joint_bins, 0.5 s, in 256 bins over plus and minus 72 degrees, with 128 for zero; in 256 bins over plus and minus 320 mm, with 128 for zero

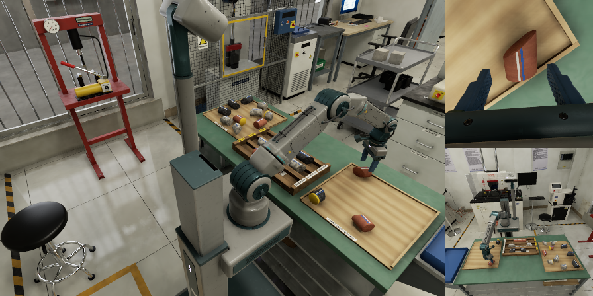R joints 5 52 -9 70 8 59 19, 691 -112 87, 0 0 -100, 56 83 0, 68. Torso joints 558. Base. Camera -386 -467 886, 46 65 -60, 81 -59 -1

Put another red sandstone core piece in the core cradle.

128 132 128 126 128 126 128 158 128 128 128 128
